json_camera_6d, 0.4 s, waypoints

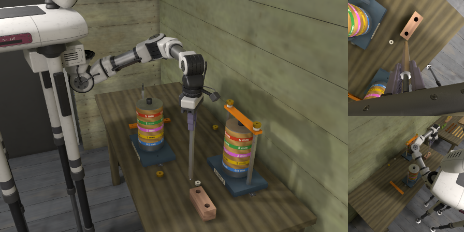R 64 33 1120, 1 88 48, -35 45 -82, 16. Base. Camera 1673, 0 -87 -49
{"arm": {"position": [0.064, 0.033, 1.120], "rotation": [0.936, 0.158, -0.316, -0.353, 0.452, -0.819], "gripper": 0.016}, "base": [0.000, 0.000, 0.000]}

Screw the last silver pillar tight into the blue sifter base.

{"arm": {"position": [-0.013, -0.029, 1.240], "rotation": [0.996, -0.057, 0.074, 0.092, 0.480, -0.872], "gripper": 0.000}, "base": [0.000, 0.000, 0.000]}
